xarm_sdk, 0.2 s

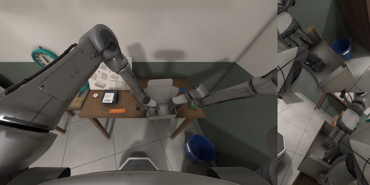R 517 -275 833, 0 4 -100, 0 100 4, 3, tips 17 42 133, 29 59 134, 7 62 134, -12 64 130. L 503 -92 820, 1 4 -100, -2 100 4, 86, tips 10 2 134, 25 -104 135, 6 -97 135, -11 -104 132. Base. Head 0 49. Camera 132 -2 1477, 66 0 -75, 0 -100 0
right.set_servo_cartesian([516.5, -274.9, 832.5, 177.5, -0.1, -179.9])
right.set_gripper_position(23)
right.move_thumb(17.2, 41.5, 132.7)
right.move_index(28.6, 59.3, 134.3)
right.move_middle(7.2, 61.8, 134.3)
right.move_ring(-11.5, 64.2, 130.2)
left.set_servo_cartesian([502.7, -92.3, 820.0, 177.8, 0.5, -178.7])
left.set_gripper_position(703)
left.move_thumb(10.0, 1.8, 133.8)
left.move_index(24.7, -103.9, 135.5)
left.move_middle(6.0, -96.5, 135.0)
left.move_ring(-11.3, -103.8, 131.7)
base.move(0.0, 0.0, 0.0)
head.move(0.0, 48.7)

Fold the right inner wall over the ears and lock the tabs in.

right.set_servo_cartesian([516.2, -276.3, 825.7, 179.9, -0.1, -179.9])
right.set_gripper_position(0)
right.move_thumb(17.3, 79.9, 111.5)
right.move_index(20.9, 39.5, 124.3)
right.move_middle(5.9, 49.0, 128.3)
right.move_ring(-11.5, 59.3, 128.3)
left.set_servo_cartesian([500.7, -90.7, 811.9, 176.1, -0.2, -178.8])
left.set_gripper_position(757)
left.move_thumb(10.3, 1.1, 133.8)
left.move_index(25.3, -103.9, 135.5)
left.move_middle(7.0, -110.5, 137.0)
left.move_ring(-11.3, -104.0, 131.7)
base.move(-0.1, -0.2, 0.0)
